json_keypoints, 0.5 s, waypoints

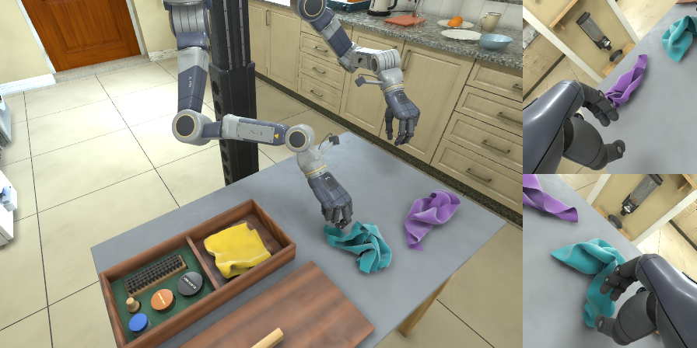R 610 -91 54, 9 0 -100, 99 12 9, 27, tips 15 26 124, 25 68 126, 6 67 125, -10 40 66, -22 40 59. L 525 224 142, 17 -5 -98, -95 26 -17, 26, tips 15 -26 124, 23 -67 125, 6 -67 125, -10 -40 66, -22 -39 59. Base. Camera 954 -519 654, -65 39 -65, 53 85 -3
{"right": {"points": [600.0, -91.3, 173.7, 587.2, -93.6, 52.1, 633.3, -88.1, 56.1], "thumb": [14.7, 25.8, 123.9], "index": [24.9, 67.8, 126.2], "middle": [5.9, 67.0, 125.3], "ring": [-9.5, 40.4, 65.6], "little": [-21.7, 39.5, 58.8]}, "left": {"points": [505.3, 230.2, 260.6, 503.5, 230.3, 138.4, 547.3, 218.5, 146.5], "thumb": [15.1, -26.1, 124.2], "index": [23.4, -67.0, 125.0], "middle": [6.2, -67.4, 125.1], "ring": [-9.8, -40.0, 65.8], "little": [-21.7, -39.4, 59.3]}, "base": [0.0, 0.0, 0.000]}

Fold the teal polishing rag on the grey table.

{"right": {"points": [603.3, -94.5, 171.5, 590.4, -101.0, 50.2, 630.7, -80.0, 53.4], "thumb": [14.7, 26.6, 124.7], "index": [24.2, 66.6, 125.3], "middle": [5.8, 67.3, 125.3], "ring": [-9.5, 40.5, 66.0], "little": [-21.6, 39.5, 59.1]}, "left": {"points": [505.1, 230.3, 260.7, 503.2, 230.4, 138.5, 547.2, 218.6, 146.6], "thumb": [15.0, -26.2, 124.2], "index": [23.4, -66.9, 125.0], "middle": [6.3, -68.0, 125.1], "ring": [-9.8, -39.9, 65.8], "little": [-21.3, -39.6, 58.8]}, "base": [0.1, 0.2, 0.000]}
